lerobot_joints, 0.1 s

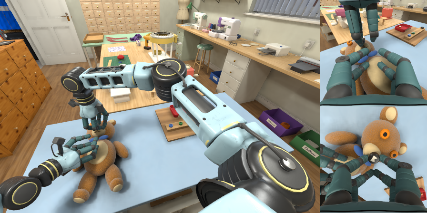R joints 101 21 -107 64 105 -86 97, 574 -146 122, -4 -3 -100, 54 -84 0, 18, tips 19 -16 130, 19 18 131, -19 5 127, -19 -5 127. L joints 97 27 -124 101 117 13 66, 522 -86 116, 39 -86 -33, -91 -42 0, 19, tips 19 18 131, 19 -18 131, -19 -18 131, -19 17 131. Torso joints 643. Base. Head -44 39. Camera 113 -59 554, 55 -54 -64, -70 -72 0
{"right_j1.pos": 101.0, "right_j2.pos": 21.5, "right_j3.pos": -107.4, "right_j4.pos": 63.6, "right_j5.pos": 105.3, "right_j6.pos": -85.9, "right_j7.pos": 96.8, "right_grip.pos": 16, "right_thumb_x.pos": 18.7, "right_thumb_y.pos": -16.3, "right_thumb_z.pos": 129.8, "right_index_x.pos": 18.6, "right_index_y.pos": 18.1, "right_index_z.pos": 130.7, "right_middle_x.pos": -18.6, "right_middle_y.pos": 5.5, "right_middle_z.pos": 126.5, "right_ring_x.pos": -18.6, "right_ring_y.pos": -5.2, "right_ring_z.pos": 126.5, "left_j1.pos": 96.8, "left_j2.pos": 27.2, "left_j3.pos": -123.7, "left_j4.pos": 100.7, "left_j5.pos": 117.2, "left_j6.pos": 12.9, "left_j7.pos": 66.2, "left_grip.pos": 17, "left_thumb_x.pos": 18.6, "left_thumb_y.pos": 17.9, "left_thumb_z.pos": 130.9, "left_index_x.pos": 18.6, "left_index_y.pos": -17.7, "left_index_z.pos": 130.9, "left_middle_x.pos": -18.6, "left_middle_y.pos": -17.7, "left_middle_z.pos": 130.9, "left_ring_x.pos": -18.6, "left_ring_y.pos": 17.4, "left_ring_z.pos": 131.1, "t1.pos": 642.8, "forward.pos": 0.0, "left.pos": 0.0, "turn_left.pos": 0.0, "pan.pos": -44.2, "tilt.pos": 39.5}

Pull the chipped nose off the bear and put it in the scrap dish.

{"right_j1.pos": 100.9, "right_j2.pos": 21.1, "right_j3.pos": -107.3, "right_j4.pos": 62.8, "right_j5.pos": 105.4, "right_j6.pos": -86.1, "right_j7.pos": 96.4, "right_grip.pos": 3, "right_thumb_x.pos": 18.7, "right_thumb_y.pos": 2.2, "right_thumb_z.pos": 121.4, "right_index_x.pos": 18.6, "right_index_y.pos": -12.9, "right_index_z.pos": 114.7, "right_middle_x.pos": -18.6, "right_middle_y.pos": -10.4, "right_middle_z.pos": 117.1, "right_ring_x.pos": -18.6, "right_ring_y.pos": 10.7, "right_ring_z.pos": 117.1, "left_j1.pos": 95.8, "left_j2.pos": 26.8, "left_j3.pos": -123.8, "left_j4.pos": 99.8, "left_j5.pos": 116.6, "left_j6.pos": 12.7, "left_j7.pos": 66.1, "left_grip.pos": 18, "left_thumb_x.pos": 18.6, "left_thumb_y.pos": 17.6, "left_thumb_z.pos": 130.9, "left_index_x.pos": 18.6, "left_index_y.pos": -18.4, "left_index_z.pos": 131.4, "left_middle_x.pos": -18.6, "left_middle_y.pos": -18.4, "left_middle_z.pos": 131.4, "left_ring_x.pos": -18.6, "left_ring_y.pos": 20.0, "left_ring_z.pos": 132.2, "t1.pos": 642.0, "forward.pos": -0.1, "left.pos": 0.1, "turn_left.pos": 0.0, "pan.pos": -44.1, "tilt.pos": 39.5}
